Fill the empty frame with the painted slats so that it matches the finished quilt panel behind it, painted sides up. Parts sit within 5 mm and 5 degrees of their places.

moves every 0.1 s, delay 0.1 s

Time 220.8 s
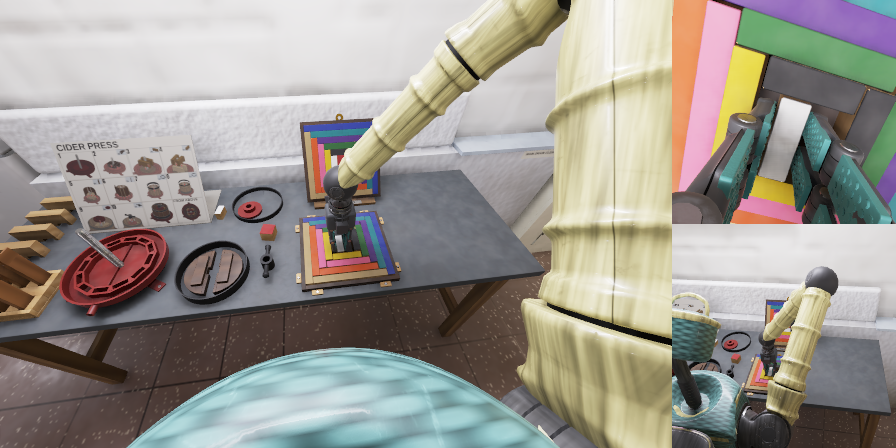C547 R504648369500600501599500513026e572495343

R502496500499500508500
R501494500498500515500
R496497499498500518500
R489501498498500517500e548529505
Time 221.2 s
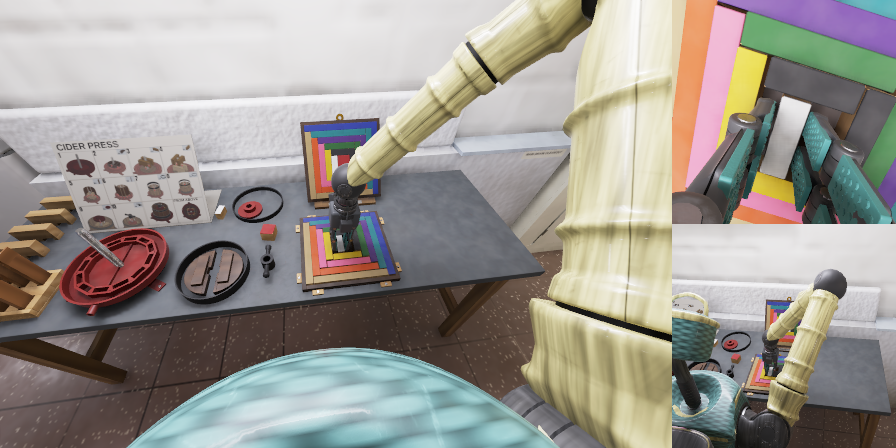C547 R505646369489599499599511513026e584498343

R488501499498500511500
R493500499
hold
hold
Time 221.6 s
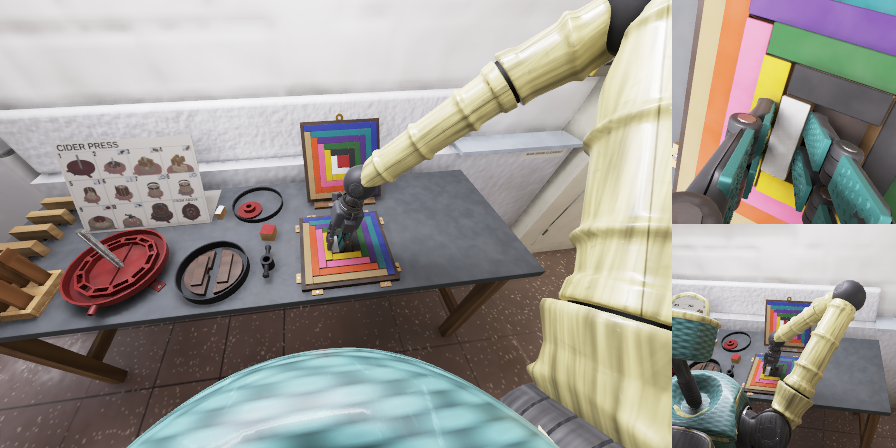C547 R500647368473596497595528513026e596506344

hold
R500499500500500500504
R501495500
R499484501
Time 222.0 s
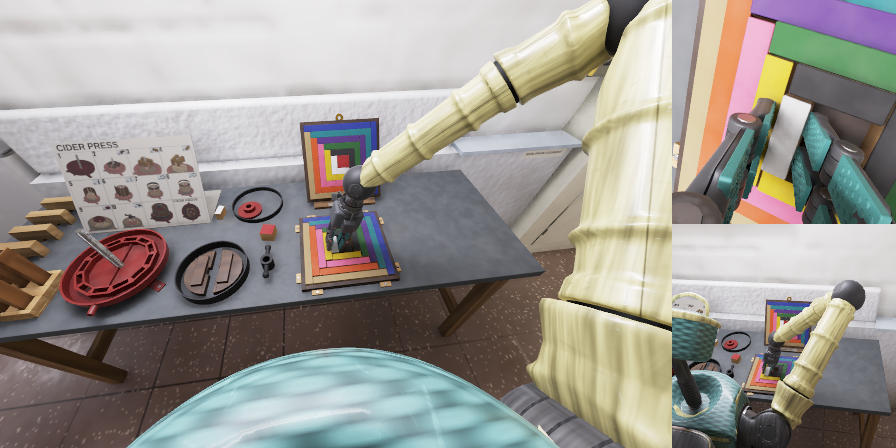C547 R501646368473596497595527513026e597506343

R495474501500499500500
R490471502499494499503
R486474504497487498497e511512503
R483481506496483498500e504519511
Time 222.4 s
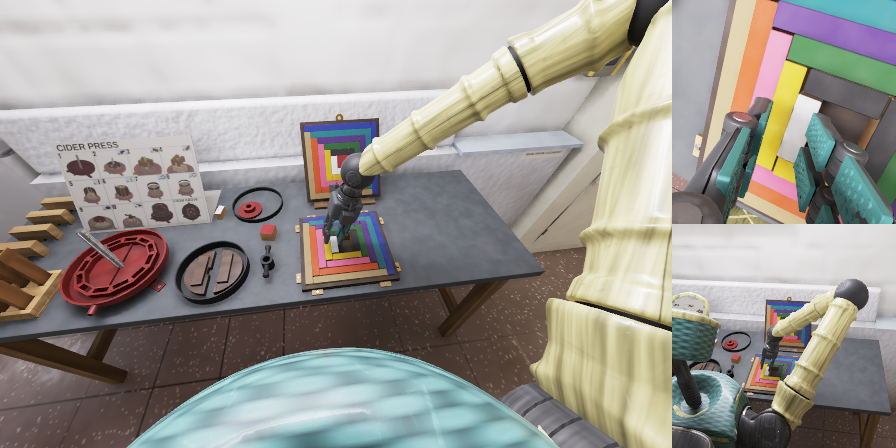C547 R498636369474596494595526519028e601505342

R481487507496482498500e493518515
R478490507496481497500e484516517
R477492507497480496500e477515518
R477494508497481496500
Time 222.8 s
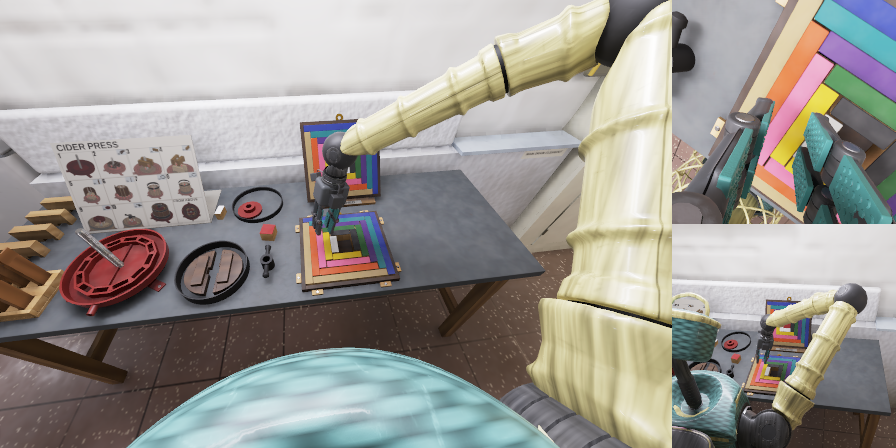C547 R489630372482597482587524543028e595512349

R477496507497481496500
R477498507497481496500
R477498508498482496500
R477499508498481496500e466511513
